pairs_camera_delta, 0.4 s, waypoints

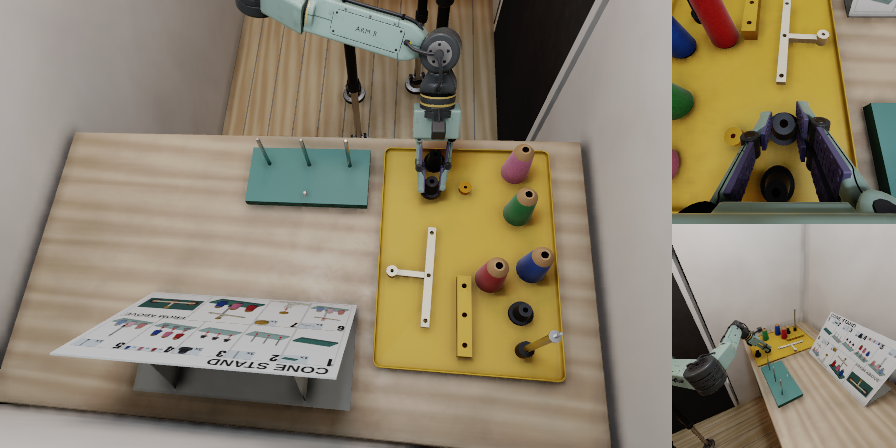R 190 -87 956, 3 87 49, -99 -4 13, 27. Base. Camera 938, -11 -36 -93

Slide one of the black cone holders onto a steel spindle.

position x=-113 y=-67 z=-77 rotation rx=+1.4 ry=+4.0 rz=+10.7 grip=-27 | base forward=+0 left=+0 turn_left=+0.0
